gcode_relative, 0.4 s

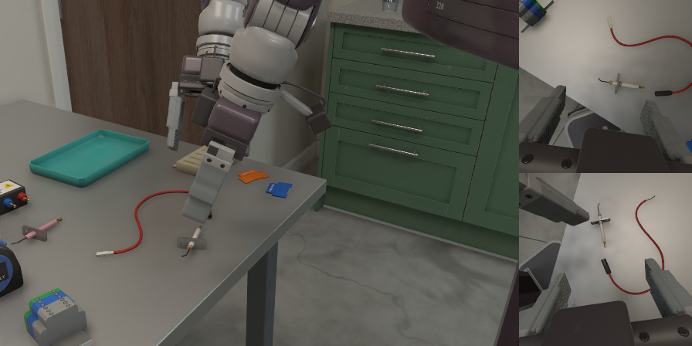R 344 -305 101, 28 49 -82, 87 -49 1, 94. L 388 -172 102, 32 -14 -94, -49 -87 -3, 94. Camera 554 377 407, -35 -83 -44, -93 38 3

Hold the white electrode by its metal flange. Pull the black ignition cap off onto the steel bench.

M2
